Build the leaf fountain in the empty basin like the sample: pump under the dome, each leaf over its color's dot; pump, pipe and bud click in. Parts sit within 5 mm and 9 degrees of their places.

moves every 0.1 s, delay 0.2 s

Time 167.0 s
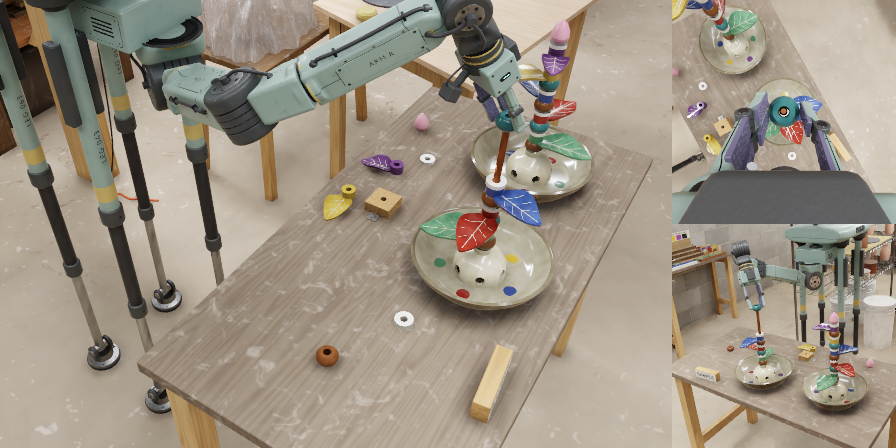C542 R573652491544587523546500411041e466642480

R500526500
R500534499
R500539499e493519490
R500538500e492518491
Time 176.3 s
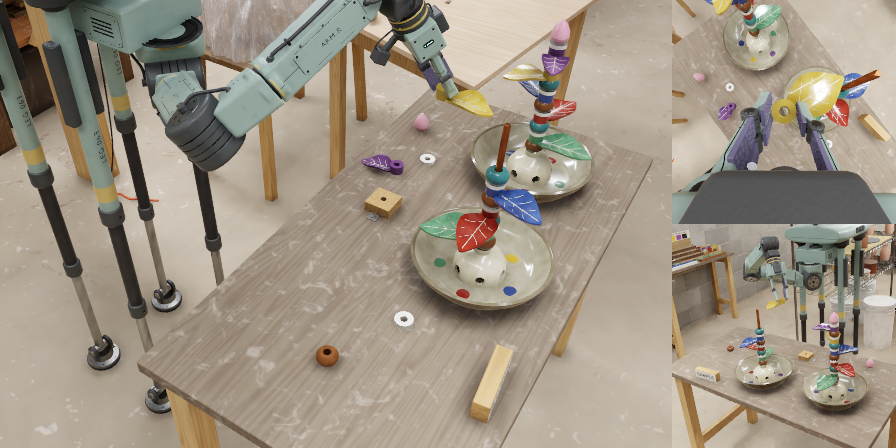C542 R551650516546587520540500408031e455647473

R509488485500482500500
R509491481499484500500
R509492478499485500500
R507494478499488500500
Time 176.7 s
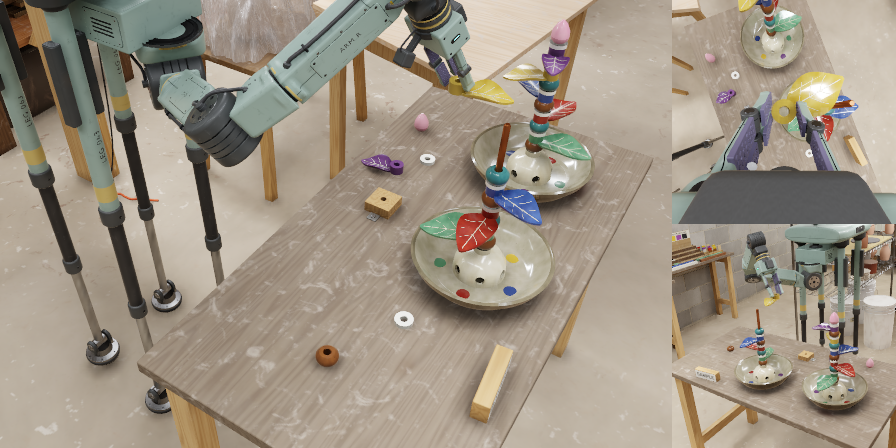C542 R555644509539586532563500423031e462647476

R506496479499492500500
R503498487499496500500
hold
hold
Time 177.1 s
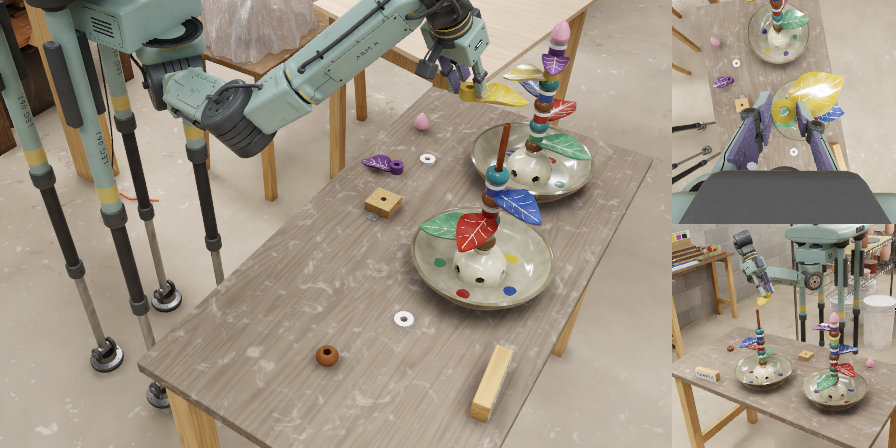C542 R558642500534587537573500432031e467646479

B501500500
B510500500
B524500500
B537500500
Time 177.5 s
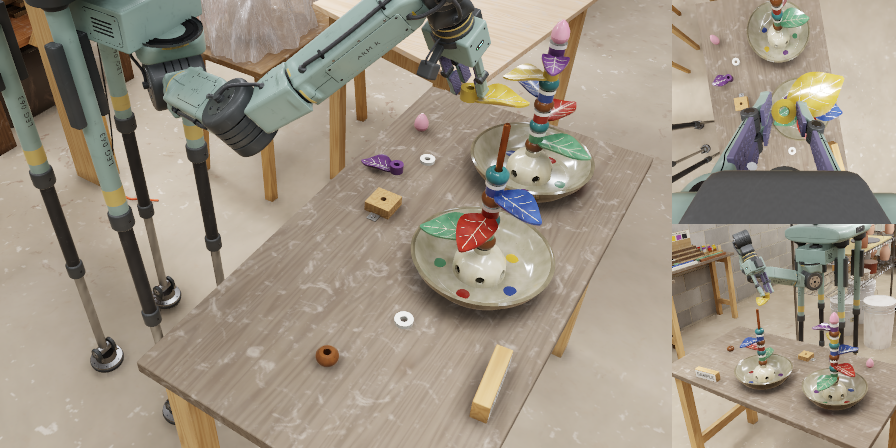C542 R559642500534587536573499432031e468646478

B540500500
B533500500
B516500500
R498497501500500499500
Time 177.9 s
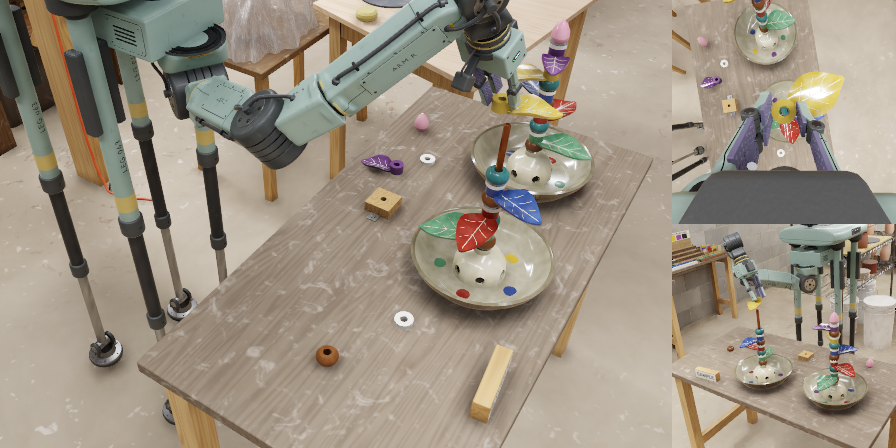C542 R573643491533587537573500432031e481646469

R498497501
hold
hold
hold
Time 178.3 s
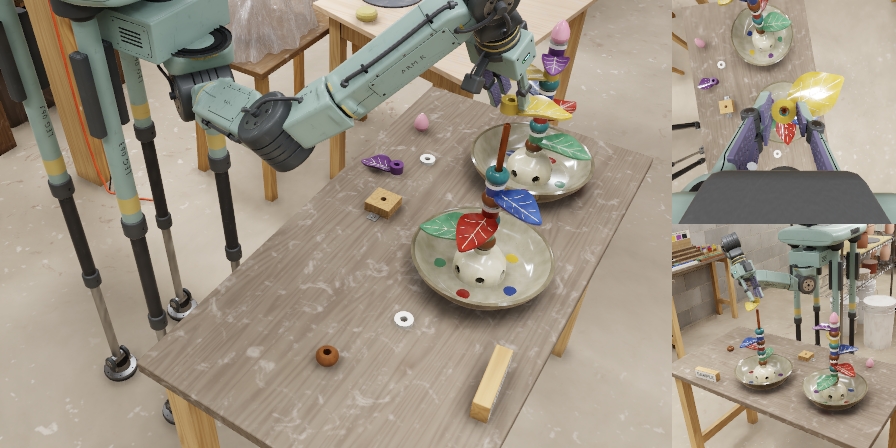C542 R573642491534587537573500432031e481646469

hold
hold
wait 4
R500506500
R501511500
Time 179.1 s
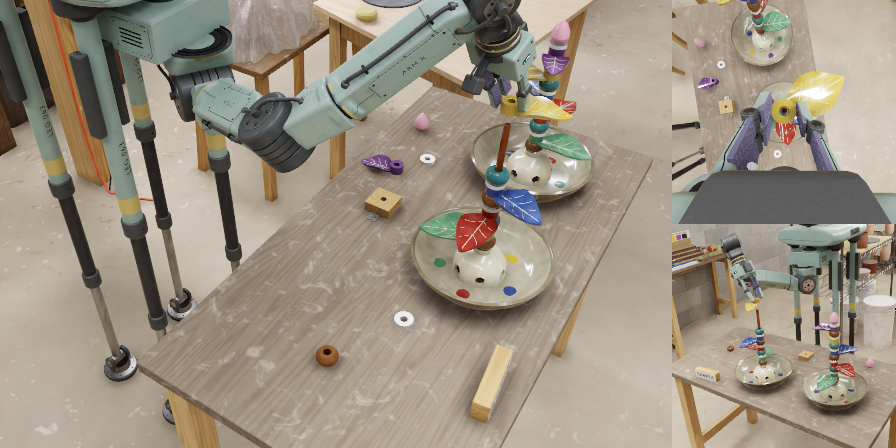C542 R573642491534587537573500432031e481646469

R501511500
R500510501
R500509500
R500508500
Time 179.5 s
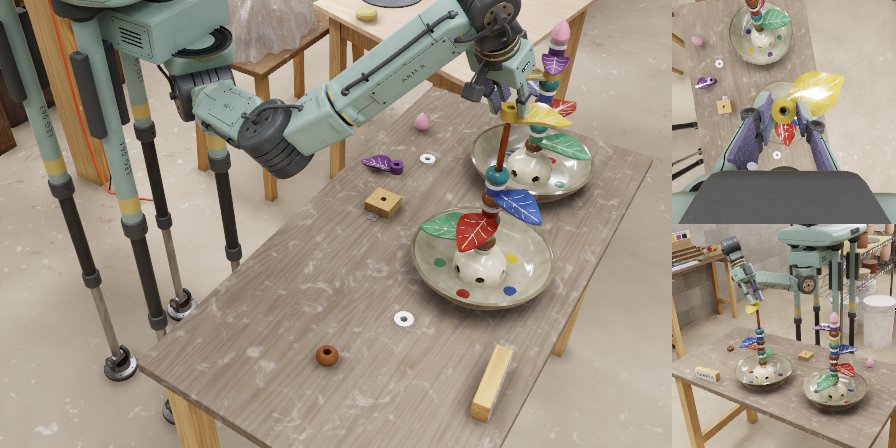C542 R573647491534587537573500432031e481649467

R500508500
R500508500
R500510500
R500512499500499500500
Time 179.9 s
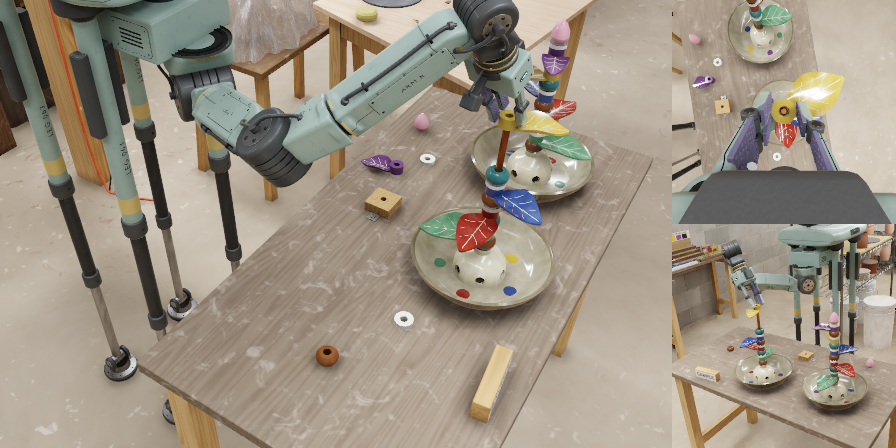C542 R573650491534587537573500432031e480652466

R500512499500496500500
R500511500500493500500
R500511500500489500500e503504501
R500512499500486500500e504502502
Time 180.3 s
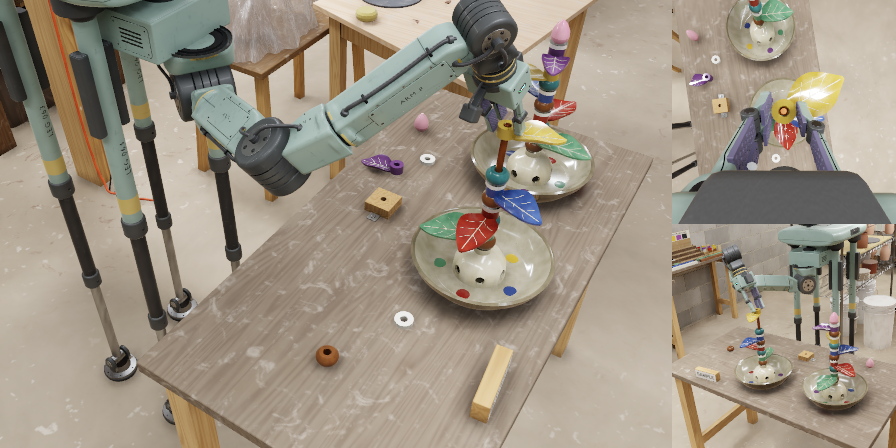C542 R573655491533586538576500435031e480656466

R500513499500486500500e506502503
R501514500500486500500e505499503
R500514500499485500500e507499504
R500513500499486500500e506497504
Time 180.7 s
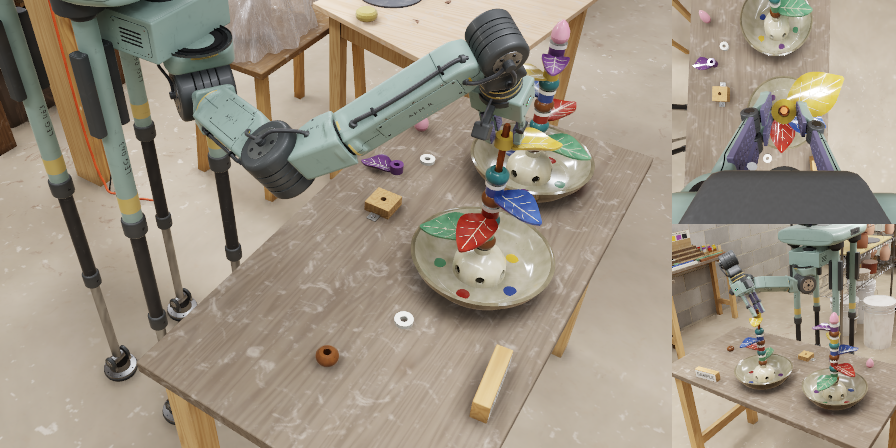C542 R573661491524586544588500452031e483657467

R501513499500486500500e504495504
R500512499500486500500e507497505
R500512500500488500500e506497504
R501511500499490500500e504495504
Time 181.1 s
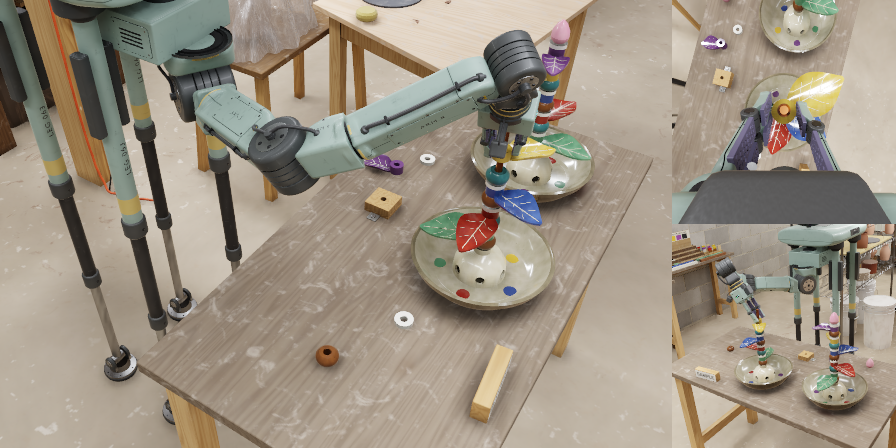C542 R574667491514586548596500473031e486655469

R500508500499494500500e502497502
R500507500e500502500
R500504499e499502499
hold
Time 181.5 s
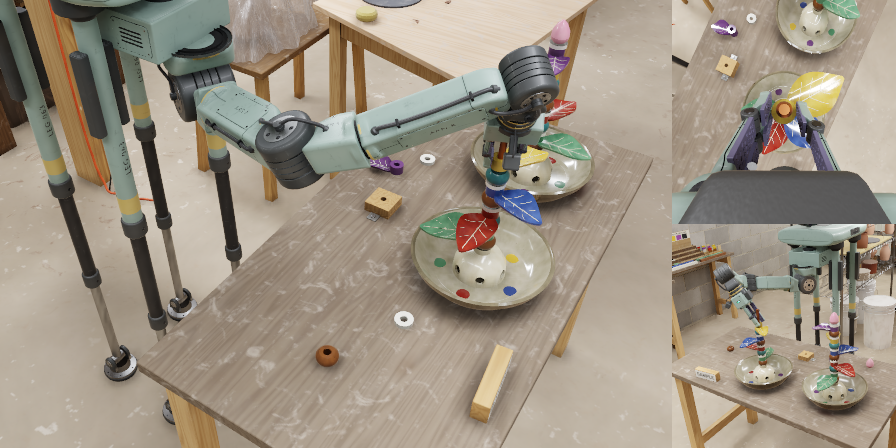C542 R574671491507587549599500485031e487655469

hold
R500500500500499500515
hold
hold
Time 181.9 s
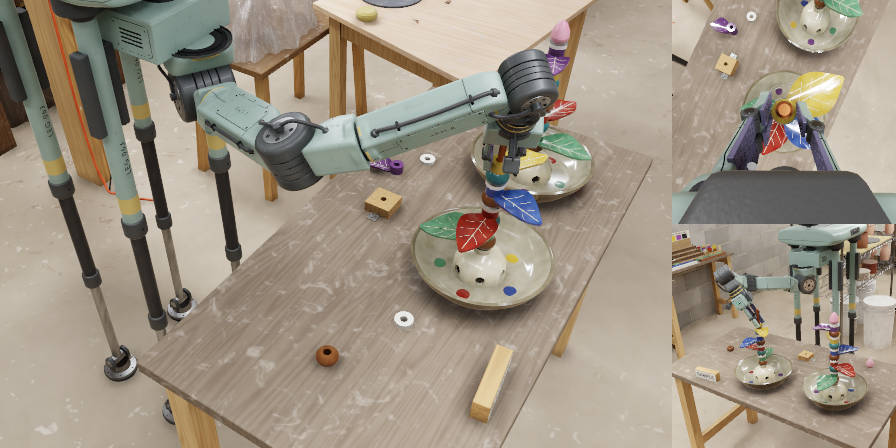C542 R574672491507587549599500485031e487655469

hold
hold
hold
R499496496
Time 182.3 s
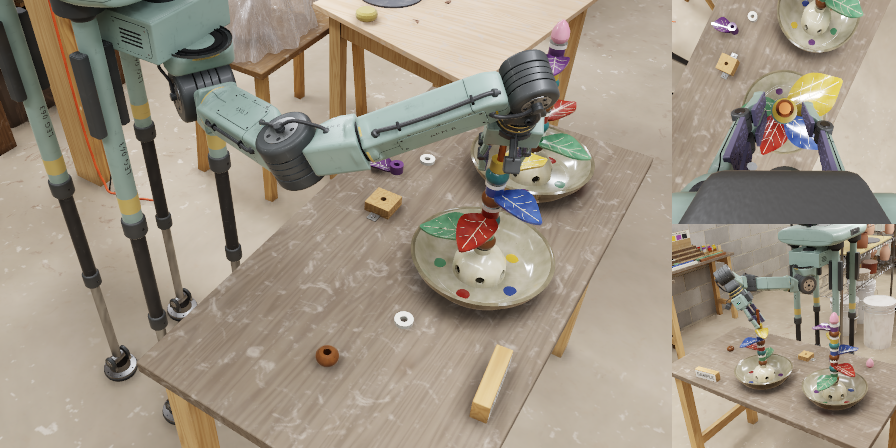C542 R574672491507587549599500486046e487655470

R498490490
R493483483501501500500e495487501
R484479479503502499500e484482495
R472484484502504499500e469490484
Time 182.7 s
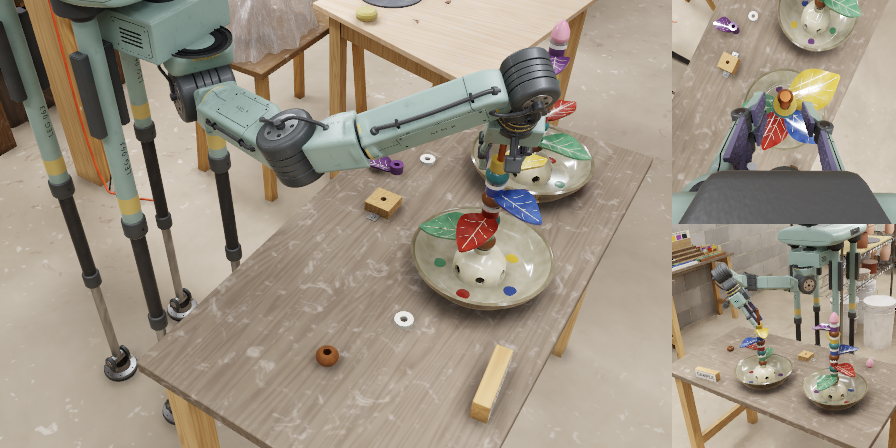C542 R572668486507586550599500485046e486652470

R462498499499506500500e454503476
R462511517498506501500e453509477
R469518530497503501500e465510484
R479522539497499501506e478511490
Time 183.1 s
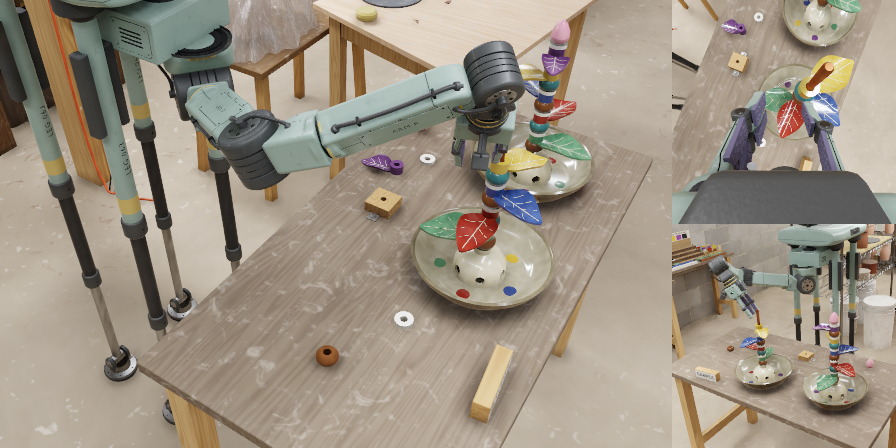C542 R558666486512587549597499477046e469651461

R488524543497496501500e495509496
R494525544497495502500e503509499
R498524545498494501500e512508502
R501524545498494501500e514508503
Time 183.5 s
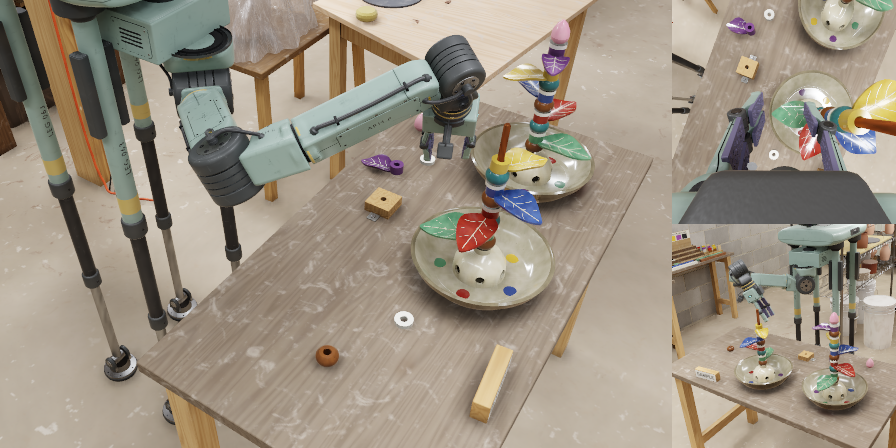C542 R551677504509589544598499481052e464655459

R502524545498495501500e517505505
R503524546498496500500e518504506
R503525545498497500500e520505507
R503524544498498500500e522502509
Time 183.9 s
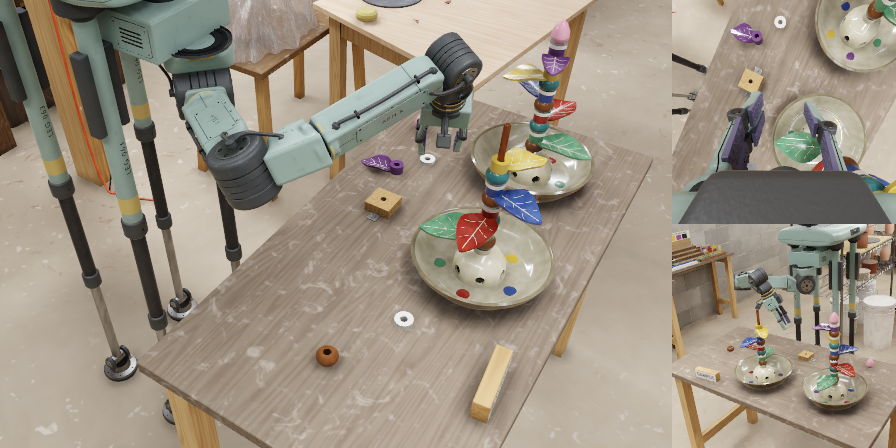C542 R552687524505591541599500488052e471657461

R503524543498499500500e522501510
R503526544497501500500e524501512
R503526544497503500500e525500514
R503525543497504500500e525499515
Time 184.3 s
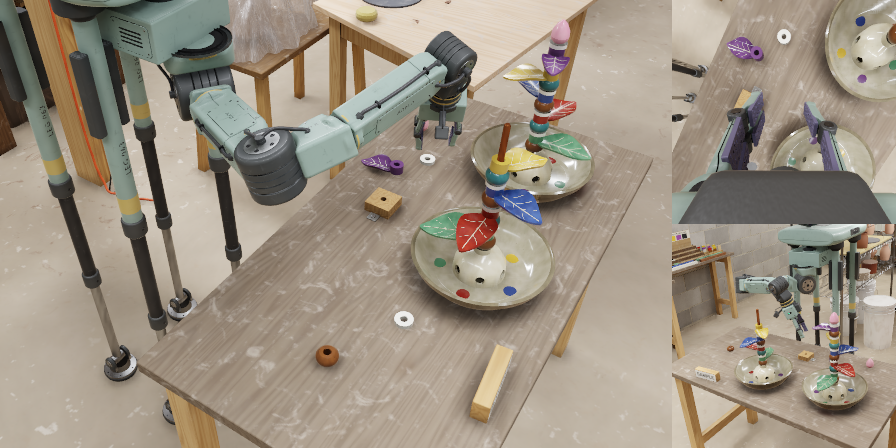C542 R553699543504593537599500490052e481658465

R502526543497505500500e525496517
R503527542497507500500
R503529541497507500500
R503529539498507500500
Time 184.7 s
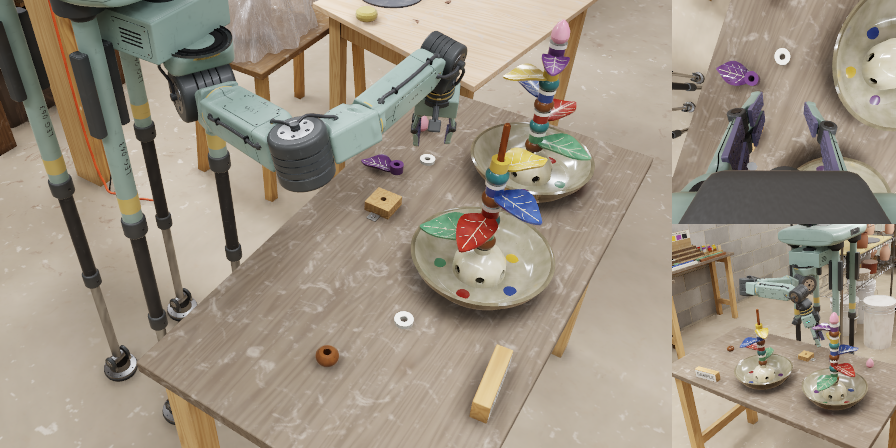C542 R555710562506594532598500482052e493657473

R504528537499507500500e526503524
R504526533499506500500e522503521
R504522526500504500500e517505517
R503515516500503500500e510505510
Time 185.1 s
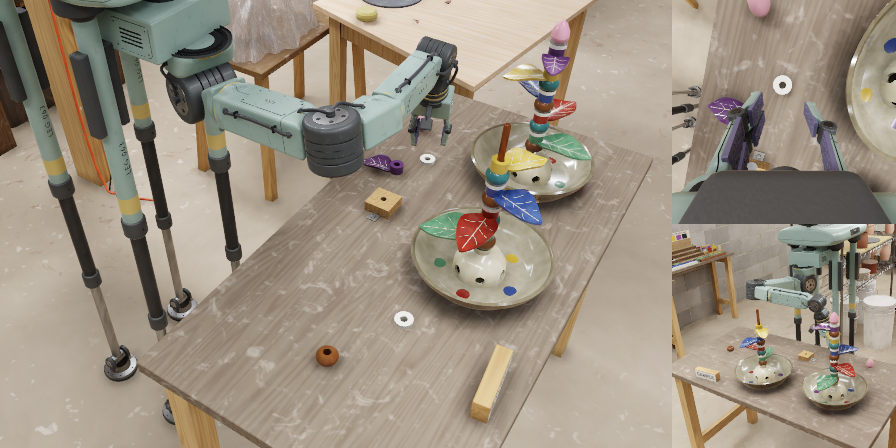C542 R556723579508595529596500472052e505658484

R502508509500502499500
R501503505
R501501501
hold
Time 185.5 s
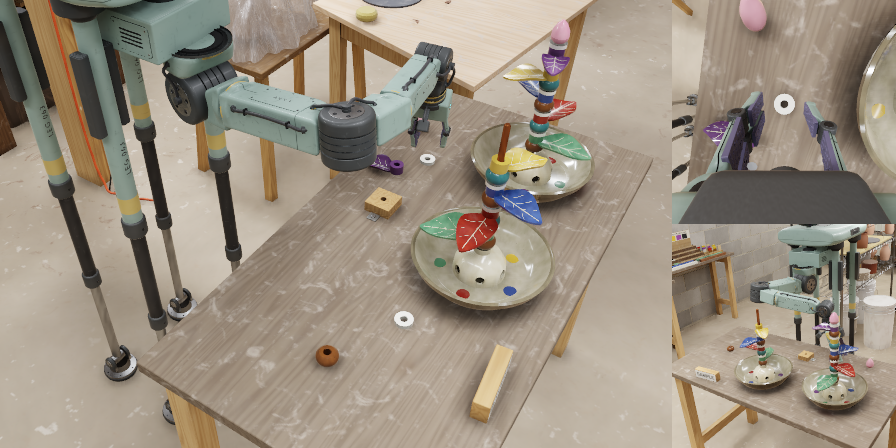C542 R557728584509595529595500470052e508660487

hold
hold
hold
R500508501
R501515501
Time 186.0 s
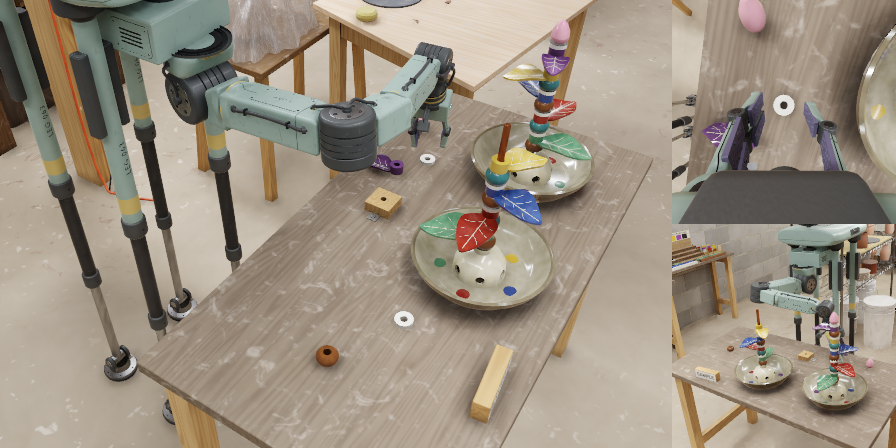C542 R557728584509595529595500470052e508660487

R501520501
R501521501
R500517501e502505502
R500512500
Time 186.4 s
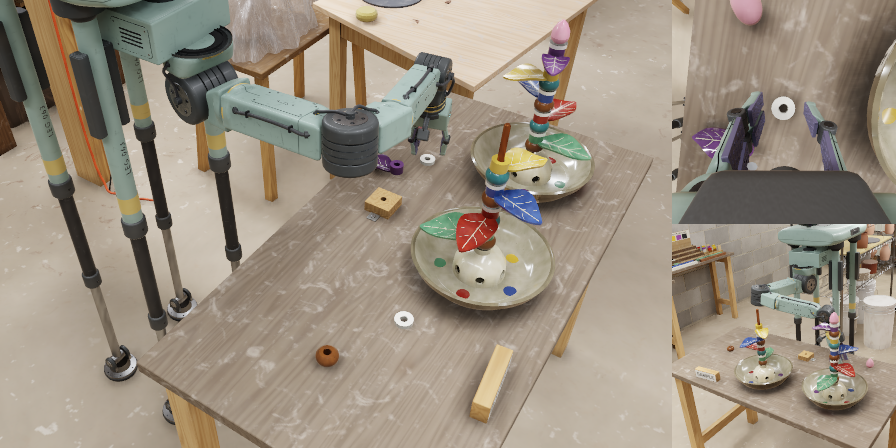C542 R558736584509595529595500470052e509665488

R500506500
hold
hold
R500500500500500500478
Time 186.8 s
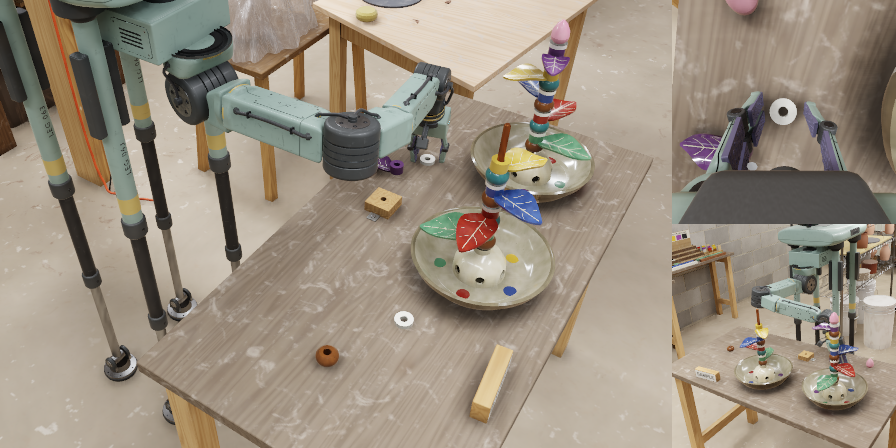C542 R558739584509595529595500470052e509666488

hold
hold
hold
hold
hold
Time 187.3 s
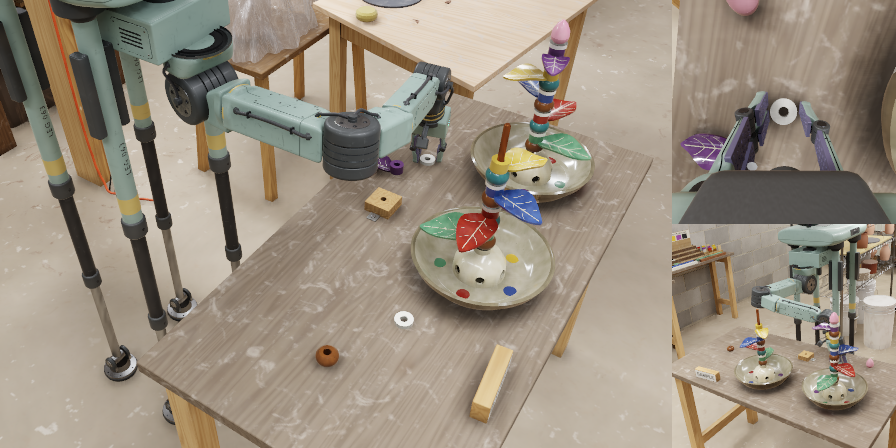C542 R557739584509595529595500470034e509665488

hold
hold
R501492498500503500500
R502481495500505500500
R503471487499509501500
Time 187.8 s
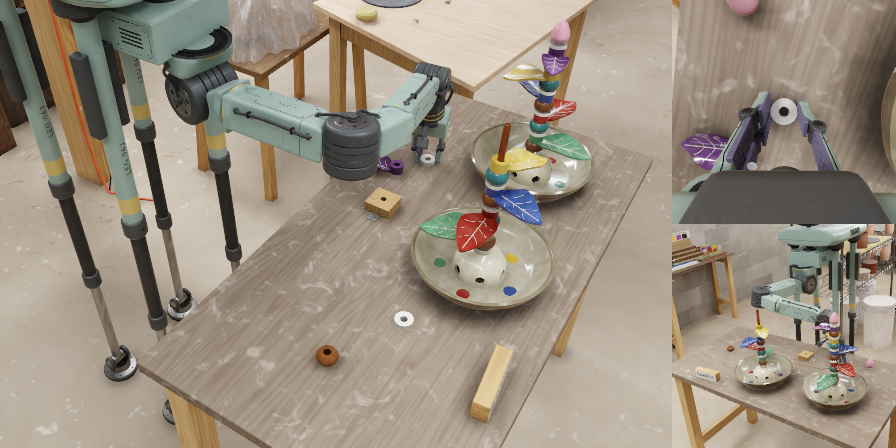C542 R558738584509595529595500469034e509665488

R506465478498513501500e489475492
R508462471498514501500e485471490
R509462468497514501500
R508463468498514502500
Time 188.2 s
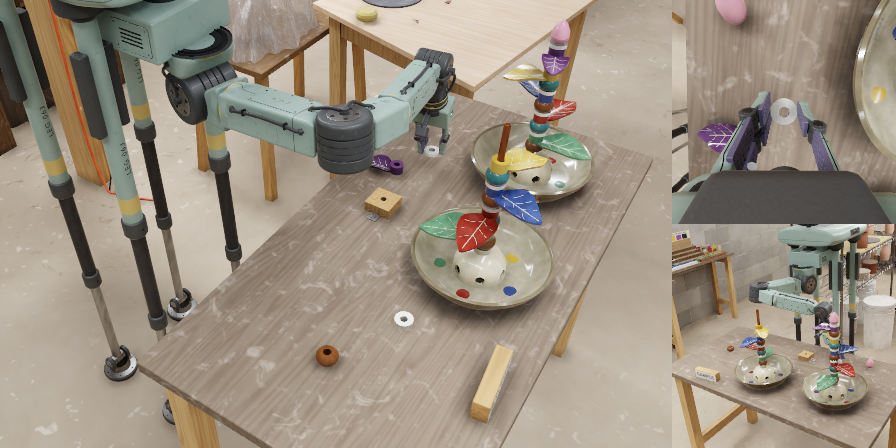C542 R560725577513596525589500454034e504655484

R508462467498514502500
R508463466499512501500e481479490
R508464467499511500500e481480491
R508462466500511500500
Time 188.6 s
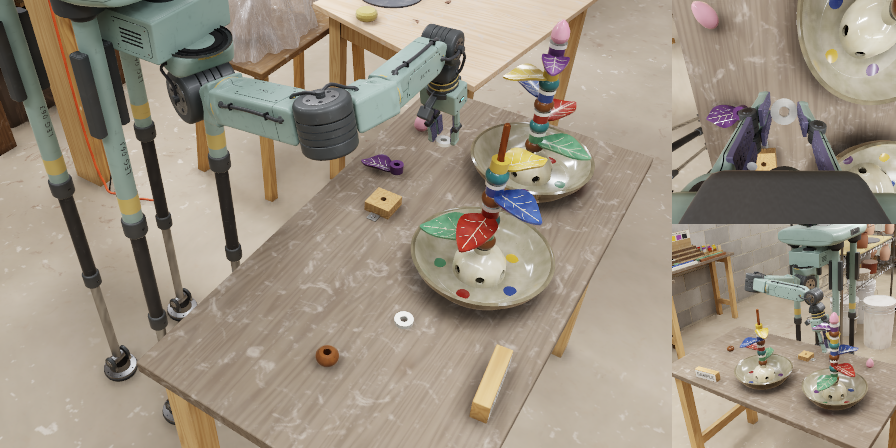C542 R563708563516597520578500437034e496646479

R507463468500510500500e486500489
R506463467500510499500
R506464467501509499500
R506462467501508499500
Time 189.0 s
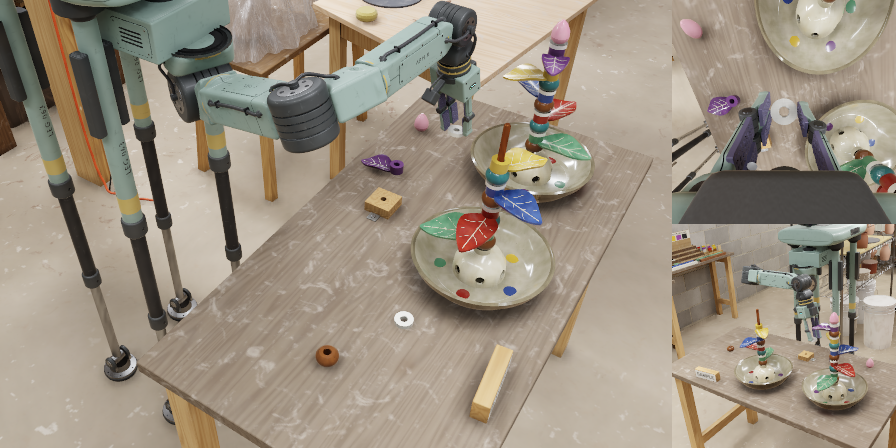C542 R566691548519597517566500425034e489643475

R505462468501508498500e488496494
R505462467501508497500e490501493
R505463466501507498500e490497495
R505464467502507498500e489490498
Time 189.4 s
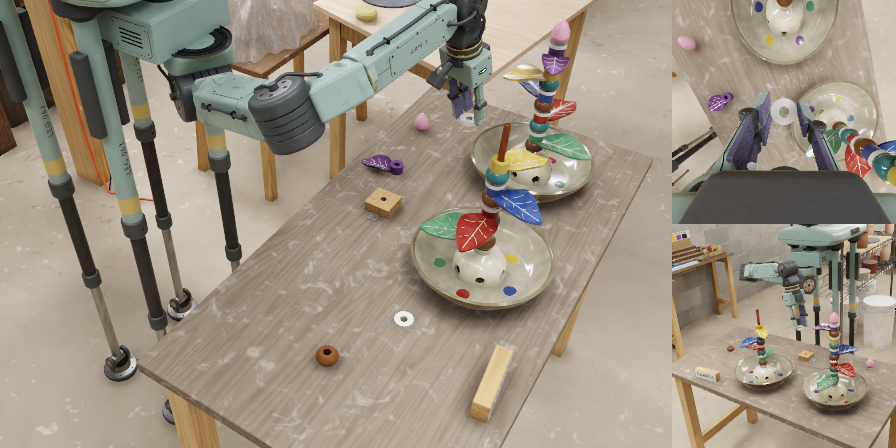C542 R568674533524596516556500417034e483641471

R505464467501508498500
R504464465500509498500
R504466464500510498500
R505468462500511499500e493483505
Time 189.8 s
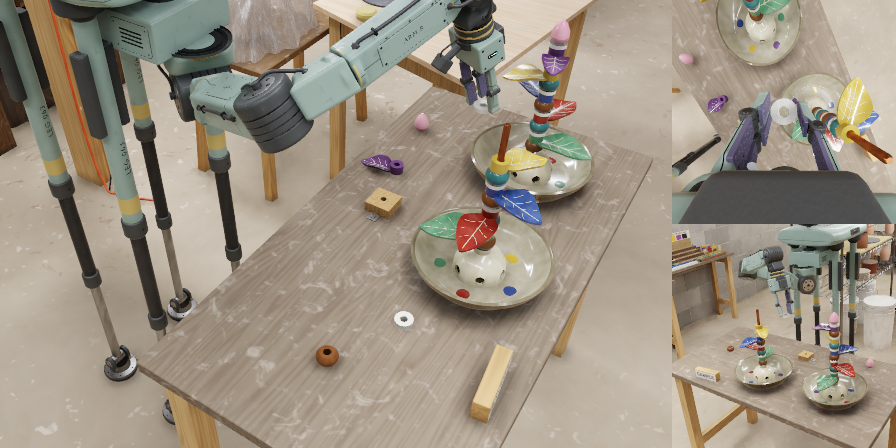C542 R570658518529595515546500411034e479636471

R505471460500512500500
R505479464500511499500
R505487468499510498500
R504493476499507498500
